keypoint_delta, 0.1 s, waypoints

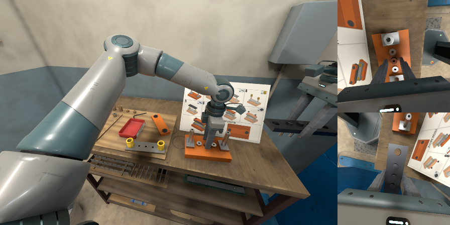R 457 265 304, 0 100 0, 12 0 99, 56. L 179 411 364, 0 100 0, -12 0 -99, 42. Base. Head 22 33. Camera 463, 0 55 83, 100 0 0

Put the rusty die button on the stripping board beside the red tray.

R499496500502500509499500489 L500507500499500500500499500 B500500500 E499500
